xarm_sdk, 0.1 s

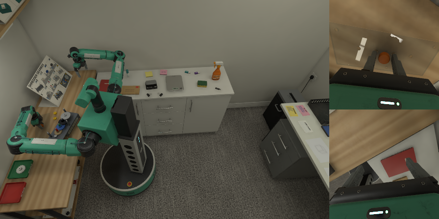R 457 -463 214, 1 0 -100, -8 -100 0, 110. L 653 46 21, 0 0 -100, 51 -86 0, 39. Base. Camera -552 720 1406, 13 -60 -79, -98 -20 0
right.set_servo_cartesian([457.2, -462.8, 214.2, -179.9, -0.3, -4.4])
right.set_gripper_position(850)
left.set_servo_cartesian([653.5, 45.7, 21.5, -180.0, -0.1, 30.8])
left.set_gripper_position(299)
base.move(0.0, 0.0, 0.0)

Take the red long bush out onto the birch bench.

right.set_servo_cartesian([457.1, -462.8, 214.3, -179.9, -0.3, -4.4])
left.set_servo_cartesian([653.5, 46.1, 49.1, -180.0, -0.1, 30.5])
base.move(0.0, -0.1, 0.0)
